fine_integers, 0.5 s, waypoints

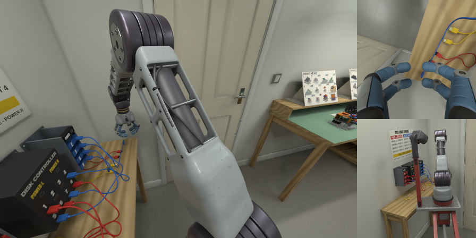R 908 -29 967, 7 -1 -100, 9 100 0, 20, tips 18 -18 131, 18 18 130, -18 18 131, -18 -18 130. Base. Camera 277 132 1414, 65 -56 -51, -65 -76 0
90827,-2865,96673,1353,30655,-63,1998,1814,-1776,13091,1842,1821,13033,-1842,1782,13066,-1842,-1789,13042,0,0,0

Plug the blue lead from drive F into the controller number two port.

100083,-2092,88679,5677,30007,-223,1980,1838,-1809,13097,1842,1810,13022,-1842,1817,13065,-1842,-1767,13049,-7,-20,-1
